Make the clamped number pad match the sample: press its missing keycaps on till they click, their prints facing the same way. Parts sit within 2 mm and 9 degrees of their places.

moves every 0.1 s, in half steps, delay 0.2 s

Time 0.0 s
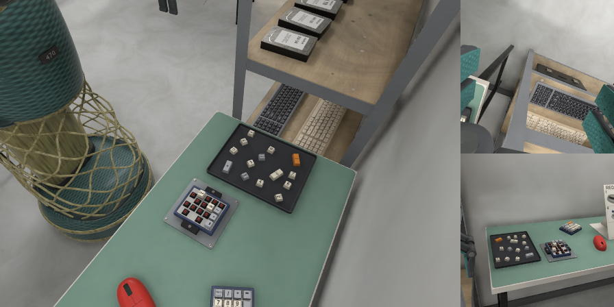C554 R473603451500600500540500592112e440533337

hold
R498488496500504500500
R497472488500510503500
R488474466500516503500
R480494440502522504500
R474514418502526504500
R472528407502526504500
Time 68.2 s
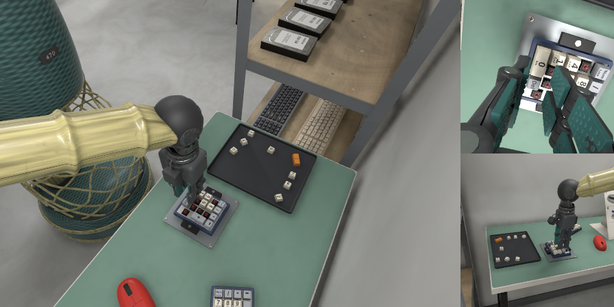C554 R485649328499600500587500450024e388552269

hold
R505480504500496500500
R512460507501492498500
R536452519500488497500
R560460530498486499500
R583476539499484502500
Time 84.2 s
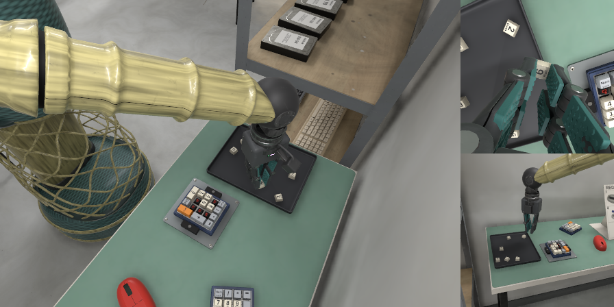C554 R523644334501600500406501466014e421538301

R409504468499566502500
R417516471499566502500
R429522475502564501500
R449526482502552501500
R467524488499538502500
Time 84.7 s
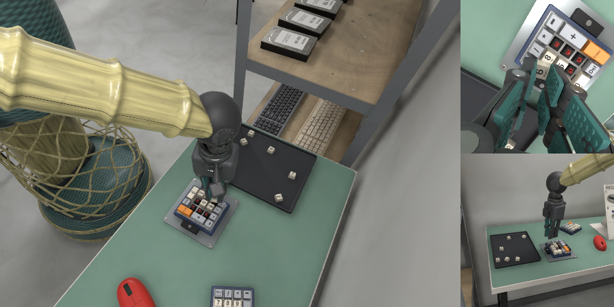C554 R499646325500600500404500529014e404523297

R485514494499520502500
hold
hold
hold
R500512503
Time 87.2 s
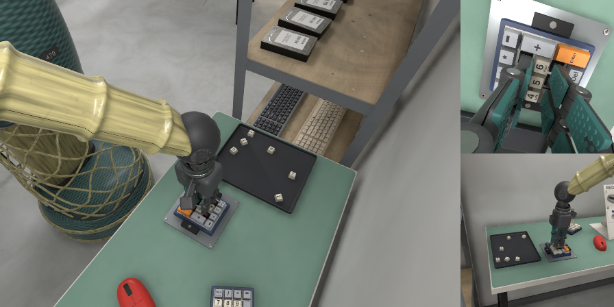C554 R493653323501600501414500551014e402521297

R500504500
R499508502
R499514502
R500516500
R500516500
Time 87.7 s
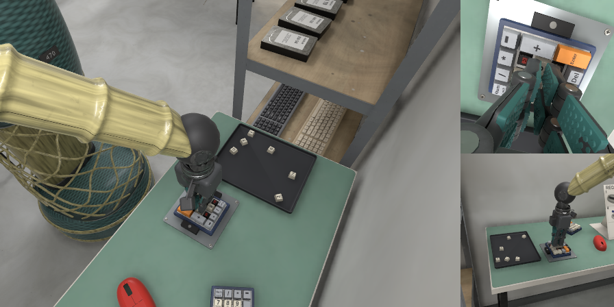C554 R493654323501600501414500551006e402522297

R500520500
R500524500
hold
R500516500
R500500500499500502500
R500482500499500502518
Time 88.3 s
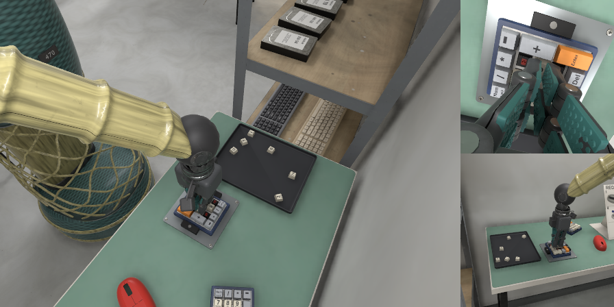C554 R493655323501600501414501551005e403522297

R500462500
R500460500
R500480500
hold
hold
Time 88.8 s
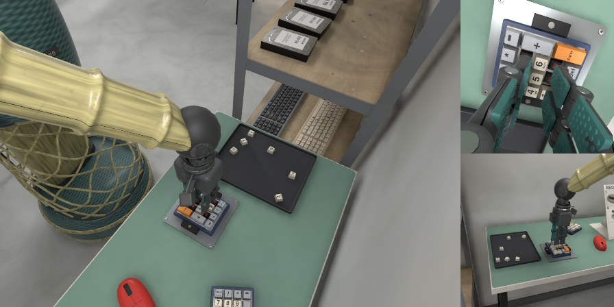C554 R493649323501600500414500551024e400519297

hold
hold
hold
R516488505499492502500
R534476511499482502500
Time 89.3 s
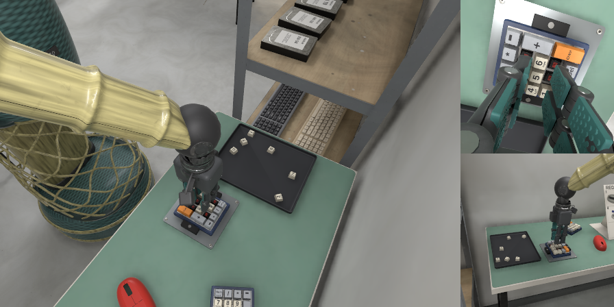C554 R493649323500600500414500551024e400519297

R557476517500472500500
R576480519500464500500
R589492521500462500500
R600504527500462500500
R603514529500462500500
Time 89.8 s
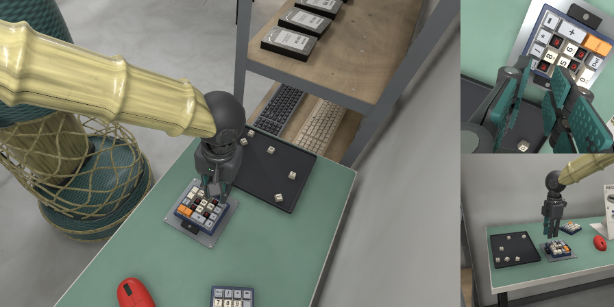C554 R505644326500600500405500532024e407523299

R600522527498462499500
R590532522500462497500
R577536520500462497500
R554536515500470497500
R536532509500478497500
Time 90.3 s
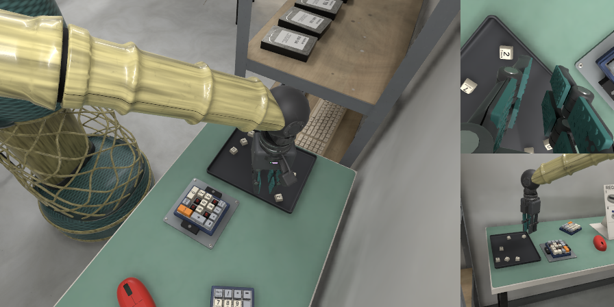C554 R531648333499600500400499496024e426540306

R516516505
R504506501
hold
hold
R498512499
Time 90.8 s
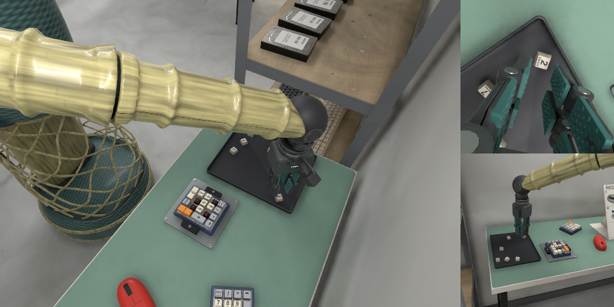C554 R540654335500600500402500479024e433549310

R497522500500502500500
R497524500
R499518502
R499512502
R500506500
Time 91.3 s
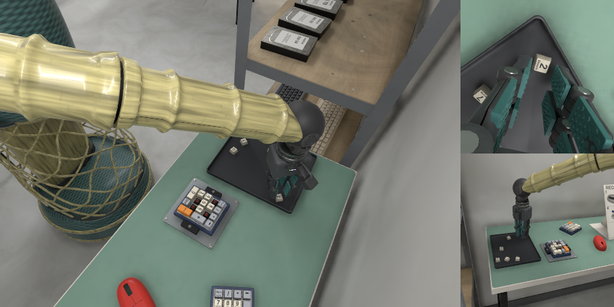C554 R540658335500600500402500480024e434550309

hold
R500500500501500498476
hold
R500500500500500500500
hold
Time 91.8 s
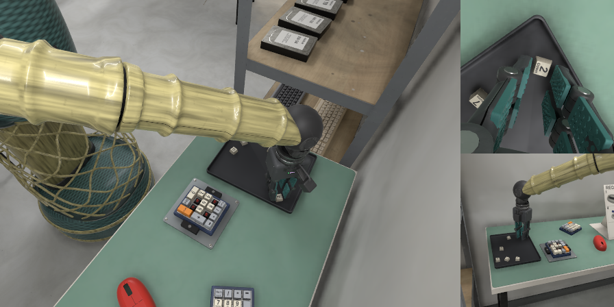C554 R540660335500600500402500480022e434551309

R500498503
R499492502
R500484500
R500470500
R500464500
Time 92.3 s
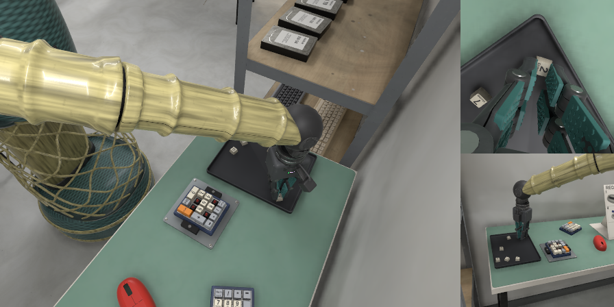C554 R540659335500600500402500480013e434551309

R499474502
hold
R500500500
hold
R498498499500498500500
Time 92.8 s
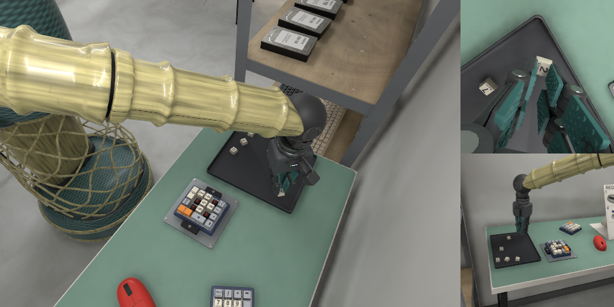C554 R540653335500600500402500480013e433548309

R491490498500486500500
R482484497500468500500
R472476494500450500500
R463472493500436500500
R453474490500432503500
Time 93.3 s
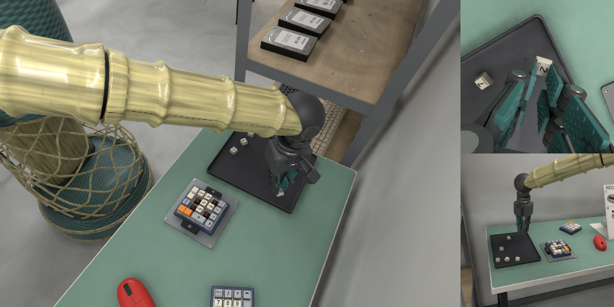C554 R538651335500600500405500468013e431547307

R445476487500430503500
R444480485500430500500
R441484486502430501500
R440490487500430503500
R441494486500430503500
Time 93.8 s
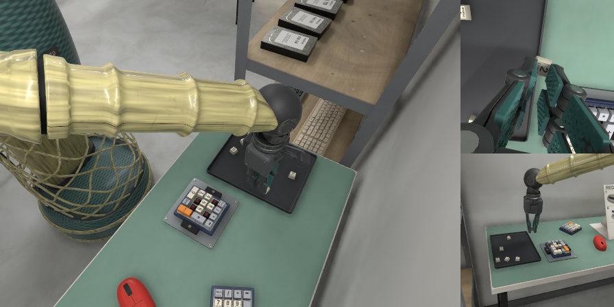C554 R525645331501600500443500418013e419544295

R441496486500430500500
R440498487502430501500
R440500487500430503500
R441504486499430502500
R441508486500430500500
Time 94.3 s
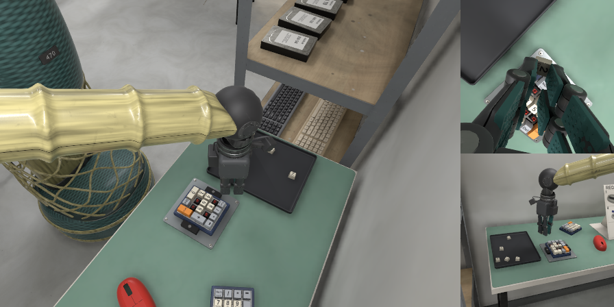C554 R508643328501600500508500400013e404546282

R441512486502430501500
R450518487500430503500
R457522491499432502500
R469522495500446500500
R480518497502460501500
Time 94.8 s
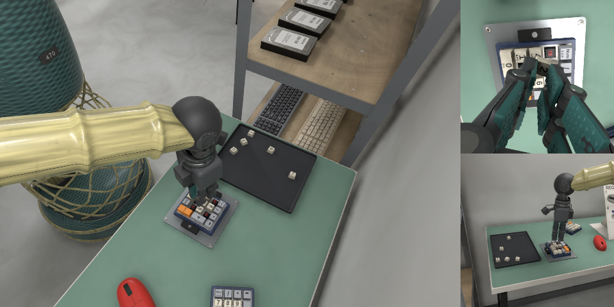C554 R492646323500600500569500427013e391550271

R490510497500480503500
R497504500499494502500
hold
hold
R500508500501500498500
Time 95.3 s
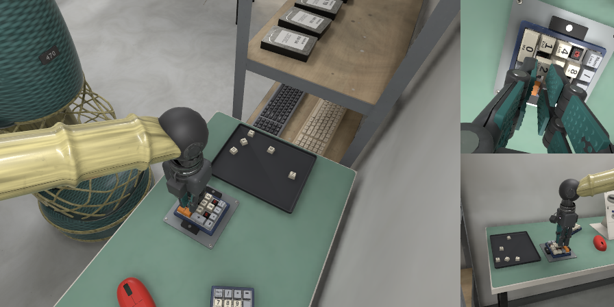C554 R487650322500600500588500452013e388554268

R500518500
R499520502
R500516503
R502512501
R500506500
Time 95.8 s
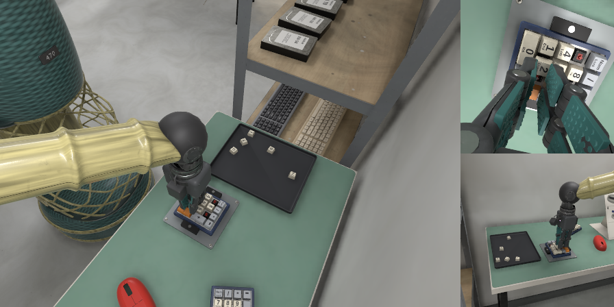C554 R487653322500600500588500452013e388555268

R500502500
R500500500500500500510
R499502502500500500508
hold
R500502500
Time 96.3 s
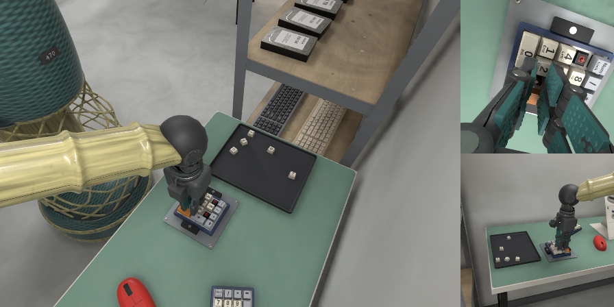C554 R487655322500600500588500452014e389556268

R500500500
R500494500
R502488501
R502488504497500500500
R504494505
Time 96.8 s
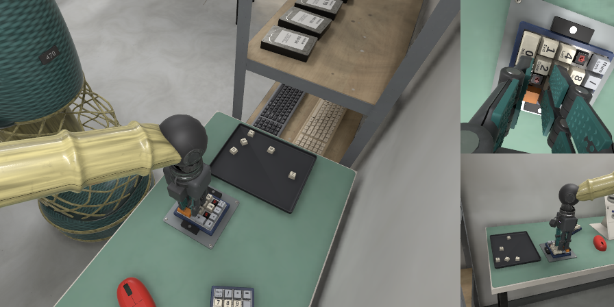C554 R487654322500600500588500452021e388555268

R502498504
hold
R500498500500500500487
hold
hold
